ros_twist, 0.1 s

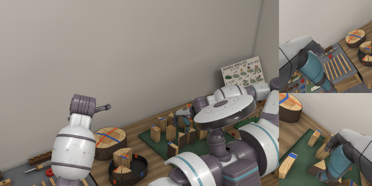R 606 -212 166, 2 1 -100, 99 11 2, 70, tips 22 12 153, 30 103 154, 6 103 154. L 433 476 516, 0 0 -100, -100 0 0, 119, tips 21 14 152, 30 -130 154, 6 -130 154. Base. Camera -607 812 1368, 73 -44 -52, -52 -85 -1

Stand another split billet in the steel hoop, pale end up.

right_twist: {linear: {x: 0.004, y: -0.003, z: -0.003}, angular: {x: 0.00, y: 0.00, z: 0.00}}
right_gripper: {position: 0.071}
right_thumb: {thumb_x: 0.000, thumb_y: 0.000, thumb_z: 0.000}
right_index: {index_x: 0.000, index_y: 0.000, index_z: 0.000}
right_middle: {middle_x: 0.000, middle_y: 0.000, middle_z: 0.000}
left_twist: {linear: {x: 0.000, y: 0.000, z: 0.000}, angular: {x: 0.00, y: 0.00, z: 0.00}}
left_gripper: {position: 0.119}
left_thumb: {thumb_x: 0.000, thumb_y: 0.000, thumb_z: 0.000}
left_index: {index_x: 0.000, index_y: 0.000, index_z: 0.000}
left_middle: {middle_x: 0.000, middle_y: 0.000, middle_z: 0.000}
cmd_vel: {linear: {x: 0.000, y: 0.000}, angular: {z: 0.00}}
